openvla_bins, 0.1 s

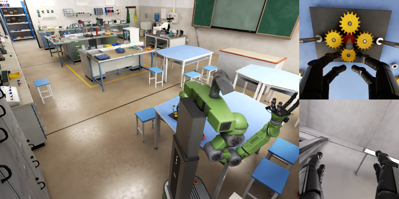R 765 -2 922, -6 -80 -60, -96 21 -19, 126, tips 18 -74 147, 18 74 147, -18 74 147, -18 -74 147. L 384 163 2049, -1 86 50, -65 -39 65, 38, tips 18 25 146, 18 -29 146, -18 -14 144, -18 14 144. Base. Camera 1233, 0 -86 -51

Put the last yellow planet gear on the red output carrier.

128 128 128 128 128 128 255 128 128 128 128 128 128 128 128 128 128 128 128 128 128 128 128 128 128 75 128 136 130 128 119 130 128 128 128 128 128 128 128 128 128
